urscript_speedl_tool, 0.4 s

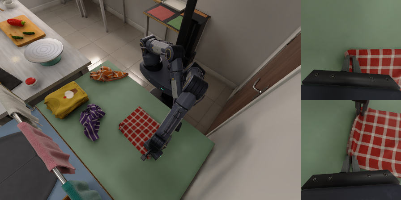R 180 929 298, -21 88 -42, -90 0 43, 7. L 62 931 167, -13 98 -12, -66 0 75, 8. Base. Camera 1747, 6 86 51, 100 -7 0

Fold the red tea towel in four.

speedl(in_tool([-0.002, 0.011, -0.001, 0.00, 0.01, 0.00]), a=5) # right
rq_move(251) # right
speedl(in_tool([-0.002, 0.011, -0.001, 0.00, 0.00, 0.02]), a=5) # left
rq_move(249) # left
set_base([0.000, 0.000, 0.000])
